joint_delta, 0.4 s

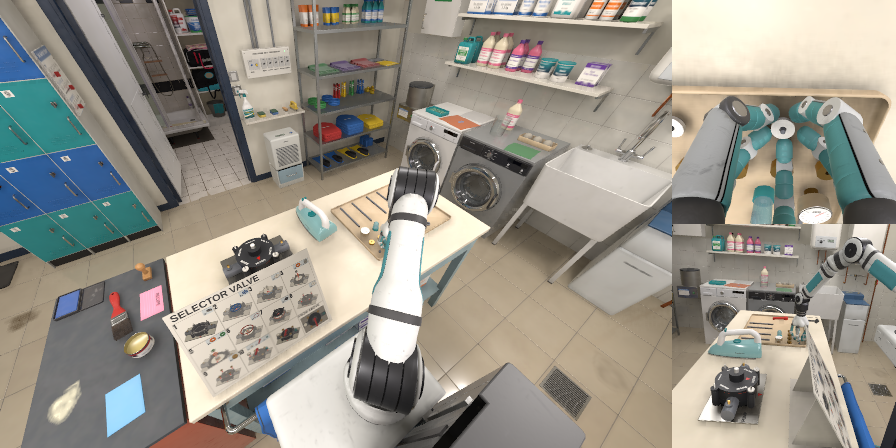R joints 49 55 83 0 43 -86, 465 -459 19, -1 0 -100, 79 61 0, 27, tips 0 -21 147, 21 -6 147, 13 18 147, -12 18 147, -20 -7 147. Torso joints 767. Base. Head -33 44. Camera 10 139 856, 59 -39 -70, -55 -83 0

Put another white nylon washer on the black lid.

R500500500500500500479t500505500i495501500m496495500r503496500l506502500 B500500500
